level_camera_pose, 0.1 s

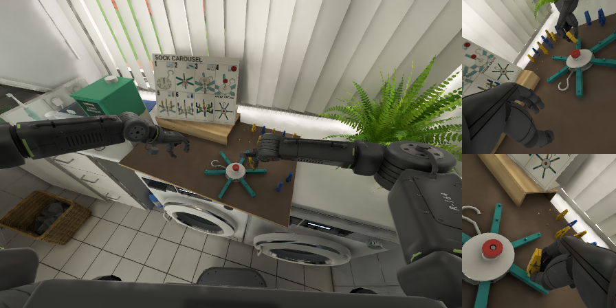R 100 518 381, -6 99 -13, 7 14 99, 0, tips 12 35 104, 19 51 106, 4 43 104, -8 36 47, -18 35 43. L -201 460 400, 0 100 0, -73 0 -68, 36, tips 12 -15 104, 20 -63 105, 6 -64 105, -8 -34 55, -18 -33 50. Base. Head 2 49. Camera 584, 0 76 65, 100 0 0
R525630345494599487507514599000t500500500i500500500m500500500r500500500l500500500 L450615350500600500427500432036t500500500i500500500m500500500r500500500l500500500 B500500500 E500500

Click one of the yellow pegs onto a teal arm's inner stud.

R526630345476597493517511598000t506516493i498485494 L450615350500600500427500432035l500500499
